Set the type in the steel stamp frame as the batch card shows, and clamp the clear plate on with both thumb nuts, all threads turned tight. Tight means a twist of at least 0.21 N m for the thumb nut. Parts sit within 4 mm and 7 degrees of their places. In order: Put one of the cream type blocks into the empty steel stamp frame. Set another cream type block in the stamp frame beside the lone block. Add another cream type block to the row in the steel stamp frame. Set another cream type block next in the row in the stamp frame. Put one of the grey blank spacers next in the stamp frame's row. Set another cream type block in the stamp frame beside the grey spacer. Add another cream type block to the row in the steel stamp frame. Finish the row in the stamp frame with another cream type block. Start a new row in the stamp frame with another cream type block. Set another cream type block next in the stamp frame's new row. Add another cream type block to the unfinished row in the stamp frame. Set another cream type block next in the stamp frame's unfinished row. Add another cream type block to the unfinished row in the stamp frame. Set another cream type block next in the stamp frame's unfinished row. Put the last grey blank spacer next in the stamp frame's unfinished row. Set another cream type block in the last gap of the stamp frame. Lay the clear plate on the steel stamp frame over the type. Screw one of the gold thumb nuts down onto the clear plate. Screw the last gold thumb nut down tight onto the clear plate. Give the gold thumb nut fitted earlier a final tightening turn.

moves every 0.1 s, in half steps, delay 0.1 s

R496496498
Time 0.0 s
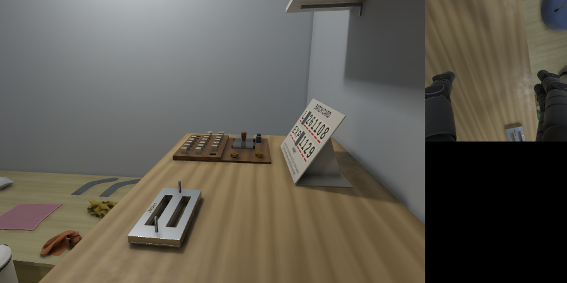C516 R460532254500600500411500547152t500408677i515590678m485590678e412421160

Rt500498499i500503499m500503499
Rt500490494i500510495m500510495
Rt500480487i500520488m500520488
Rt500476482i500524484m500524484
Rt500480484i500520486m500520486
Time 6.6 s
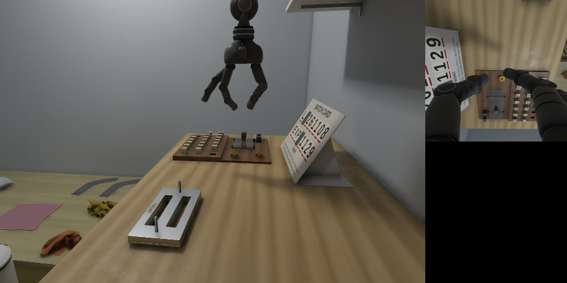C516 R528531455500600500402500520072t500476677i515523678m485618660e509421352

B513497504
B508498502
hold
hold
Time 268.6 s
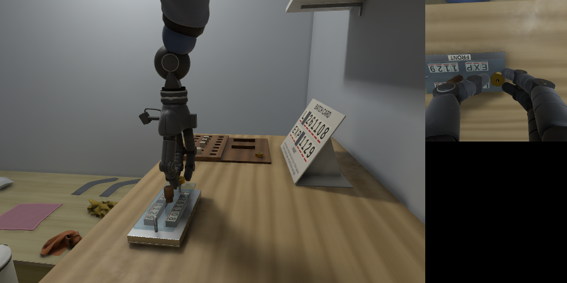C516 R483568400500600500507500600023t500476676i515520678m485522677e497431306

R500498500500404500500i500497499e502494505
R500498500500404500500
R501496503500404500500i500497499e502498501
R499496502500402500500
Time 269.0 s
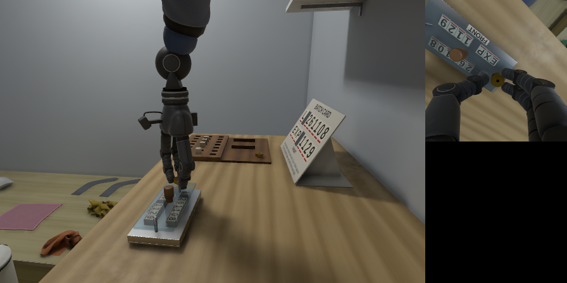C516 R484569401500600500441500581022t500476676i515519678m485522677e497430307

R500498500500402500500e503494503
R500498500500404500500i500496499
R499496502500402500500e502496505
R498496504500400500500
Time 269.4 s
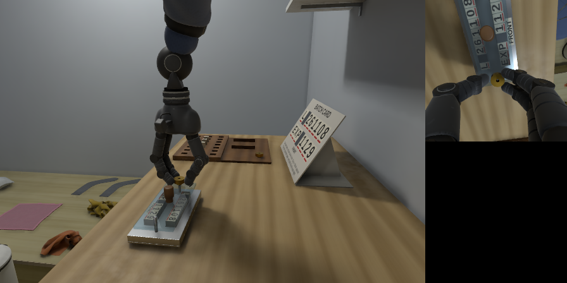C516 R484569401500600500403500523022t500476676i515519678m485521677e498428308

R498498504502400501500e502494505
R499498502502400501500
R499498502501398498500i500495499e502496505
R497496503501398498500
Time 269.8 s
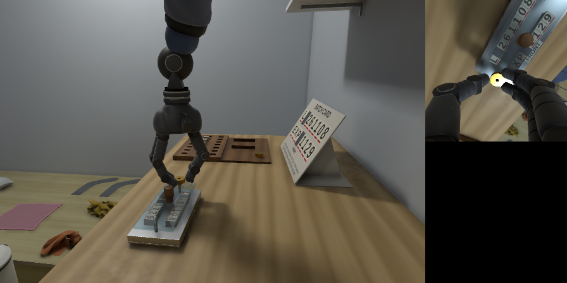C516 R484569401499600500413499452022t500476676i515519678m485521677e499427309

R495498502500400500500e504496506
R495498502500400500500
R495498502502400501500e502494501
R495496502502398501500
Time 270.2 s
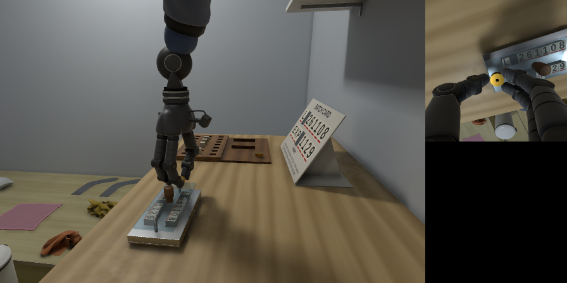C516 R484569402500600500468500405022t500476676i515519678m485522677e499425311

R496496500500398500500e504496502
R494498500500398500500i500495498
R494498500500400500500e503496503
R494498500502400501500
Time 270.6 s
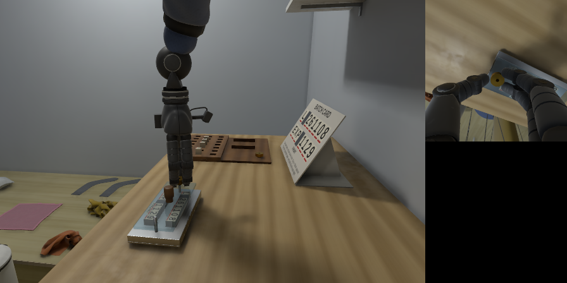C516 R483569402500600499540500408022t500476676i515519678m485522677e500424312

R494498500502402501500e500494500
R494498498500402500500
R494496498500414500500e500498500
R494496498500432500500
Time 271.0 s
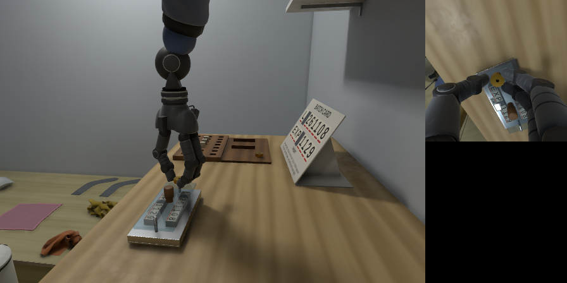C516 R483569402500600500590500457022t500476676i515518678m485522677e500423313

R494498498500456500500
hold
hold
Ri500496499m500502501
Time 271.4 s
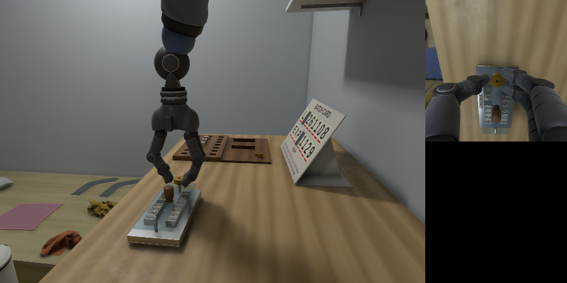C516 R483569402500600500598500482022t500476676i515518678m485522677e500423313

R496496498t500504500i500499500
Ri500501500
R497496497500504500500t500504500
R497498497t500504500
Rt500504500
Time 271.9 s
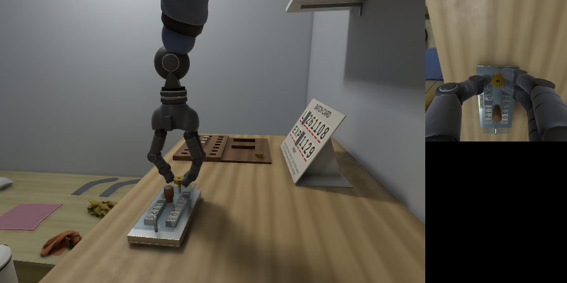C516 R483568402500600500598500480020t500479676i515520678m485524678e500423313

R496498498500504500500t500501500i500498500m500498500
R498498499500516500500t500503499i500495499m500496499
R498498499500534500500t500503498e500506496
R498498499500562500500t500505498i500494498m500495498
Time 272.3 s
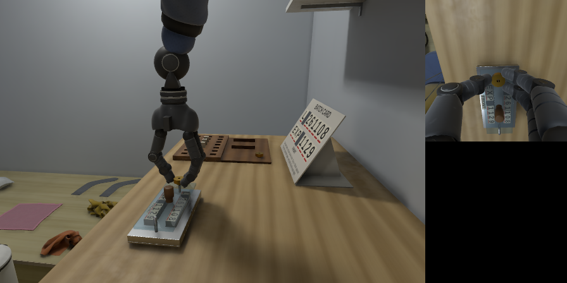C516 R483569402500600500595500468017t500481676i515518678m485522678e500423313

R498496499500586500500t500506498m500495499e499506493
R500496500500596500500t500506498i500494498
R500496500500598500500t500508497i500493498m500495499e496508494
R498496499500600500500t500509497m500495499
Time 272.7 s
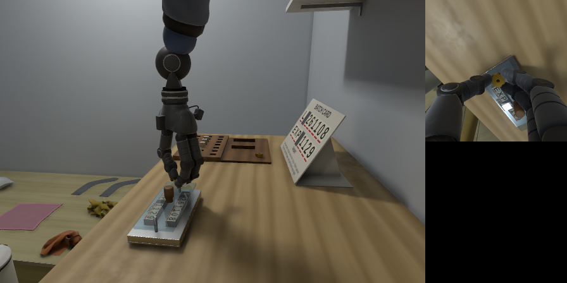C516 R483569402500600500556500417015t500481676i515518678m485521678e500424312

R498496499500598500500i500493498e496508494
R498496499500598500500
R498496499500600500500e496508494
R498498499498598499500
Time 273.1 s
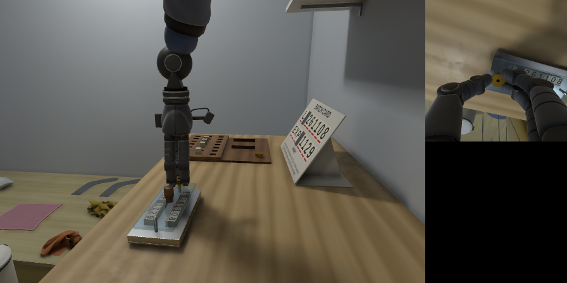C516 R484569402499600500487500401015t500481676i515518678m485520678e499425311

R498496499498598499500e499510497
R498496499500598500500
R496498498500598500500e496510488
R497496497500598500500
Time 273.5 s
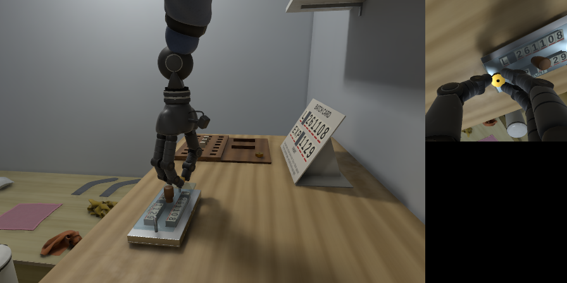C516 R484569402499600500425500434015t500481676i515517678m485520678e499427309

R496496498500600500500
R496498498500600500500e496508494
R496496498500598500500
R496496498500598500500e495510491
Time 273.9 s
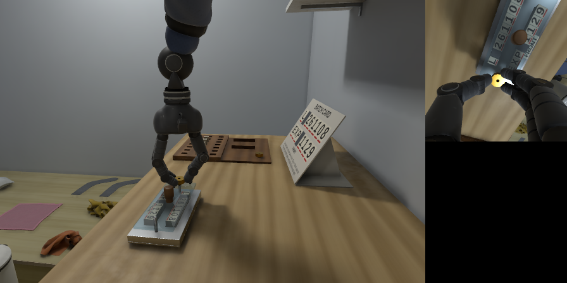C516 R484569401500600500400500500015t500481676i515517678m485520678e498428308

R496498498500598500500
R496498500500598500500e496512494
R496496500500598500500
R496496500500598500500e497508497
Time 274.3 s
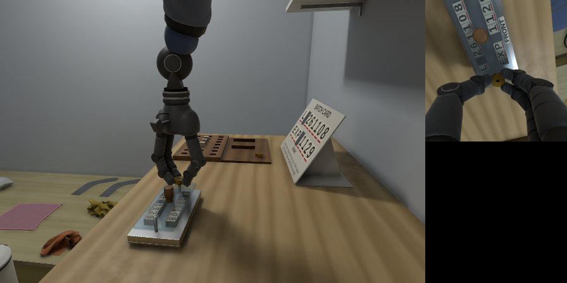C516 R484569400500600500424500566015t500481676i515517678m485520678e497430306

R496498500498598499500e500510496
R496496500498600499500
R496496500500598500500e497506497
R496498500500598500500e498506495
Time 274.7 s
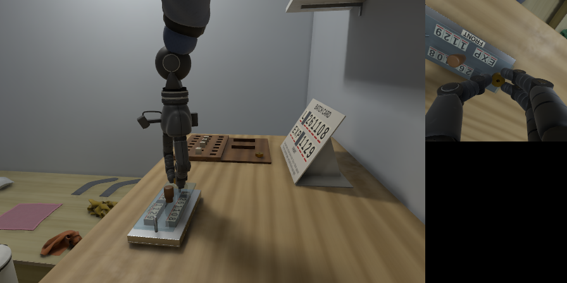C516 R483569400500600500486500599015t500481676i515517678m485520678e497431306

R496498500500598500500e496512494
R497496501500598500500
R497496503500600500500e497510497
R497498503498598499500
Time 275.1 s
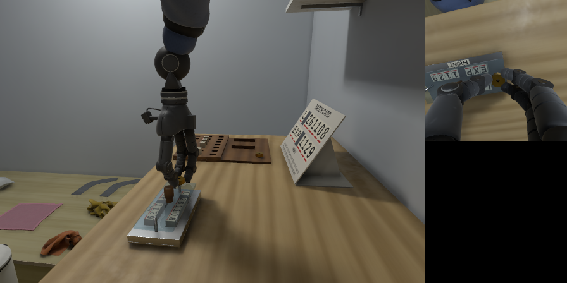C516 R483569401500600500555500583015t500481676i515517678m485520678e496433305

R497498503498598499500e500512496
R497496501501590498500
R497496501501570498500
R498498499500546500500e498506499
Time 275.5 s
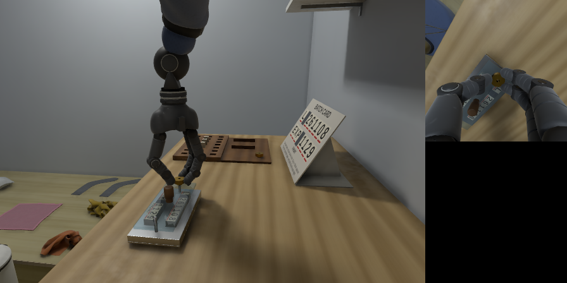C516 R483569401500600500594500535015t500481676i515517678m485520678e496434305

R498498499500522500500t500508497i500494498m500497499
R498496499500506500500t500506497i500495498m500498499
Rt500507497m500497499
Rt500506497m500498499
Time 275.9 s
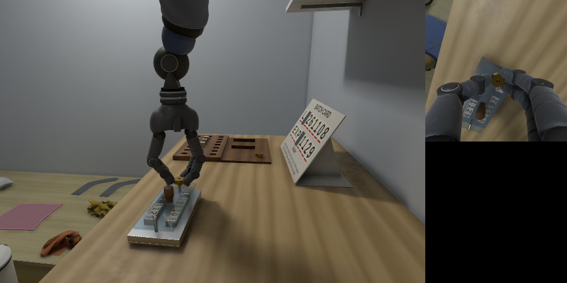C516 R483569401500600500597500526015t500481676i515517678m485520678e496435305

Rt500504499i500497499m500499500
R498496499500498500500t500501500i500499500m500499500
R499496497500492500500t500499500i500501500m500501500
R499496497500478500500t500498500i500503500m500503500
R499494497500456500500t500496500i500504500m500505500
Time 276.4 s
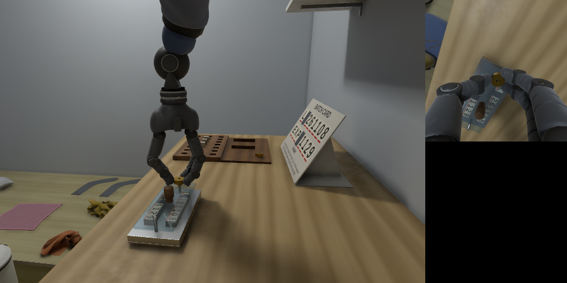C516 R483569401500600500595500530018t500480677i515519678m485521678e496435305

R499494497500428500500m500504500e500494496
R500494496500408500500i500502500m500502500e497498490
R500496496502402501500i500502500m500499500
R499496497500402500500t500499500e501494498
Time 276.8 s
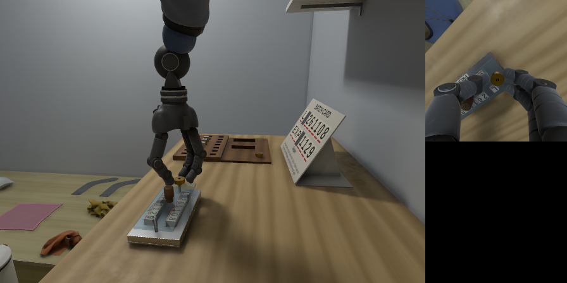C516 R483568400500600500566500575025t500476677i515522678m485525678e496433304

R500496500501404498500
R500496500500404500500e502494501
R501498498500404500500
R502498501500404500500e503494503
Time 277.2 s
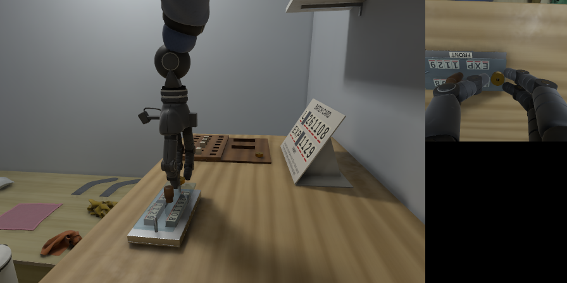C516 R483568400500600500501500600026t500475677i515523678m485524678e496431305

R500496500500404500500
R500496500500404500500e503492499
R500498500502402501500
R499498502502402501500e502492501
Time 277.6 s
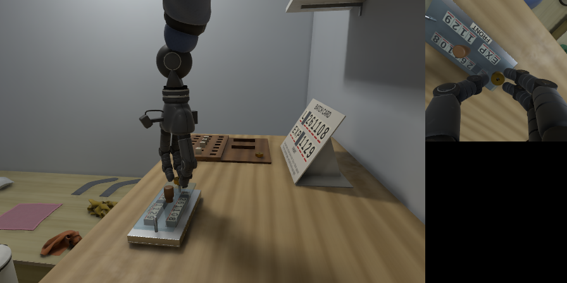C516 R484568400500600500436500577026t500475677i515523678m485524678e497430306

R499498502501404498500
R499496502501404498500e502496505
R499496502500402500500
R498498504500398500500e505496504
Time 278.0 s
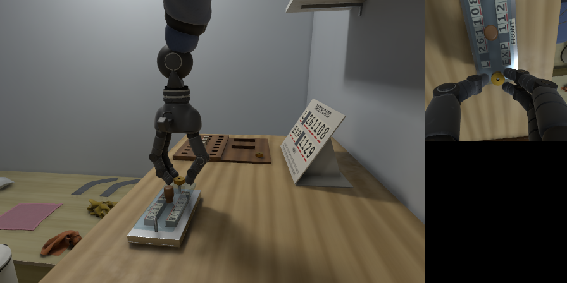C516 R484568401500600500401500516026t500475677i515523678m485524678e498428307

R497498503501398498500
R497496503501400498500e503496503
R496496500500400500500
R496498500500400500500e504492506
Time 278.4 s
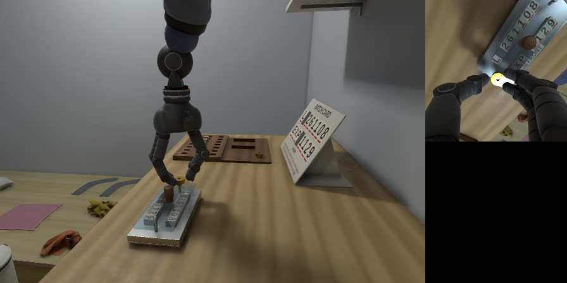C516 R484568402500600500416500446026t500475677i515523678m485524678e499427309

R496498500502398501500
R496498500502398501500e500496500
R496498500500400500500
R496496500501400498500e500498504
